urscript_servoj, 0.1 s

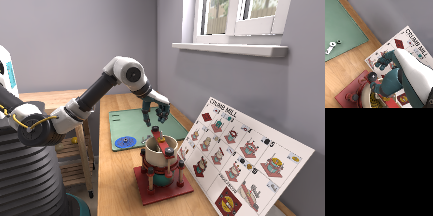R joints 45 44 88 50 -94 -10, 558 -469 213, 0 0 -100, 98 18 0, 41, tips 15 19 124, 24 75 125, 6 75 125, -10 40 66, -22 39 59. Torso joints 308. Base. Camera 298 -992 490, 45 82 -36, 88 -48 1
servoj([0.7912, 0.7608, 1.5352, 0.8670, -1.6359, -0.1683])
rq_move(146)
set_thumb([0.015, 0.019, 0.124])
set_index([0.024, 0.075, 0.125])
set_middle([0.006, 0.075, 0.125])
set_ring([-0.010, 0.040, 0.066])
set_little([-0.022, 0.039, 0.059])
set_torso([0.308])
set_base([0.000, 0.000, 0.0000])

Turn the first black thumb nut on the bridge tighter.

servoj([0.7752, 0.7603, 1.5325, 0.8662, -1.6181, -0.1706])
set_ring([-0.010, 0.040, 0.065])
set_little([-0.021, 0.039, 0.060])
